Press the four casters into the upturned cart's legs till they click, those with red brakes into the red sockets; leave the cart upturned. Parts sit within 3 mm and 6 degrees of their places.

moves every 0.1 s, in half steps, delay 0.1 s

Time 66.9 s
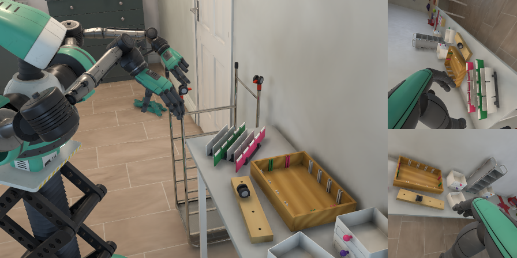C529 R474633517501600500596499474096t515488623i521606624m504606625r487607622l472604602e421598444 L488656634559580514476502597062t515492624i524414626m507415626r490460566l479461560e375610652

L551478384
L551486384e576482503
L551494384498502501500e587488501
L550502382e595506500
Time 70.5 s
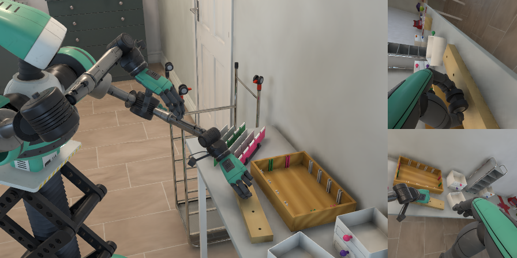C529 R474633517501600500596499474096t515488623i521606624m504606625r487607622l472604602e421598444 L539718528556582512479500598034t515480625i524431626m507432626r490460566l479461560e447671603

Lt500499500i500501500m500502500
Lt500492499i499502499m500504498r500500499l500500499
Lt501486498i499504499m499506498r500500497l500500498
Lt501483497i499507498m499508497l501500497
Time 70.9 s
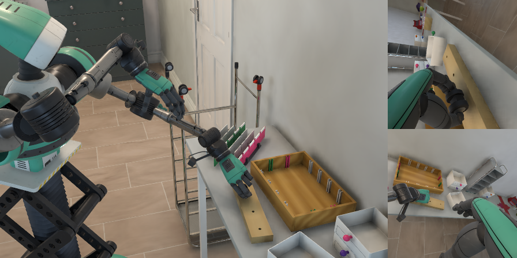C529 R474633517501600500596499474096t515488623i521606624m504606625r487607622l472604602e421598444 L539718528556582512479500598032t515479624i524433626m506433626r490460565l479461559e447671603

Lr500500497
L500498500i499508498m500509497r500500497l501499497
Lr500500497
Lr500500497l500500498
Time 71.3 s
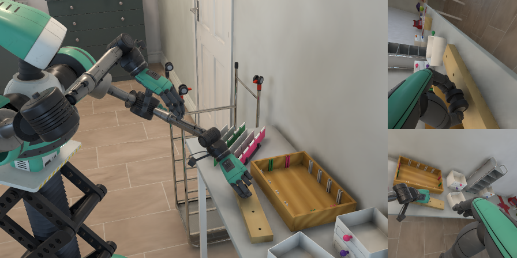C529 R474633517501600500596499474096t515488623i521606624m504606625r487607622l472604602e421598444 L539718529556582512479500598031t515479625i523433625m506434626r490460560l479460555e447671603

L500492500m500508497r500500497l500500498
L500478500
L500462500
L500452500r499499498l500499498
L500440500
